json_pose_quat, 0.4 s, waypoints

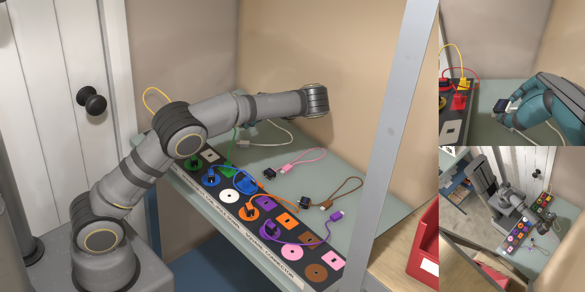R 498 50 975, -47 38 -80, 55 83 7, 10, tips 13 24 104, 12 56 105, 6 38 53. Base. Camera -250 -778 1838, 48 59 -65, 78 -62 1
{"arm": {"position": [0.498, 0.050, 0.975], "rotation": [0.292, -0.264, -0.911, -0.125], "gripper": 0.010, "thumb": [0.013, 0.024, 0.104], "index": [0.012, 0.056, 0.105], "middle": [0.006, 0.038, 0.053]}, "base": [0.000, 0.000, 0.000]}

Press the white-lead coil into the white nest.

{"arm": {"position": [0.480, 0.005, 1.006], "rotation": [0.138, -0.231, -0.959, -0.083], "gripper": 0.000, "thumb": [0.014, 0.039, 0.100], "index": [0.015, 0.042, 0.101]}}
